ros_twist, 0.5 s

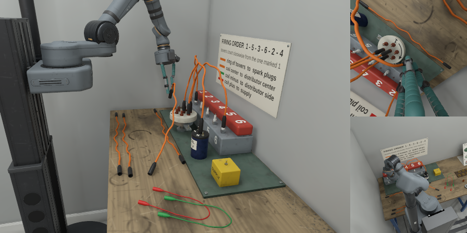R 518 136 186, 8 -29 -95, -95 26 -16, 20. Base. Camera 174 -991 515, 29 88 -37, 95 -31 3

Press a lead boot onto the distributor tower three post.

twist: {linear: {x: 0.104, y: -0.102, z: -0.001}, angular: {x: -0.53, y: -0.08, z: -0.09}}
gripper: {position: 0.010}
cmd_vel: {linear: {x: 0.000, y: 0.000}, angular: {z: 0.000}}
